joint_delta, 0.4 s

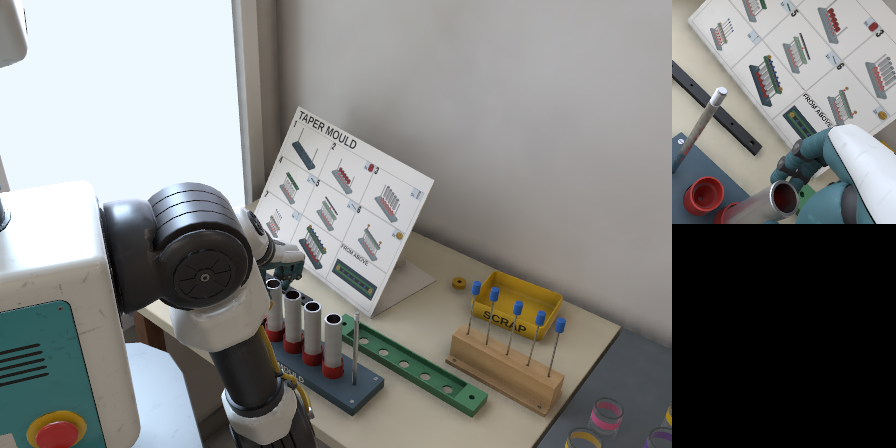R joints -2 13 113 -18 -87 51, 399 -368 915, 2 -2 -100, 64 -77 3, 28, tips 15 26 124, 24 70 126, 6 68 125, -10 43 56, -22 42 51. Torso joints 431. Base. Camera -556 -111 1729, 77 -30 -56, -36 -93 1

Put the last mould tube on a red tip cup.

R501500500500499499511t500493500i500504499m501506501r500498507l500499505 B500500500
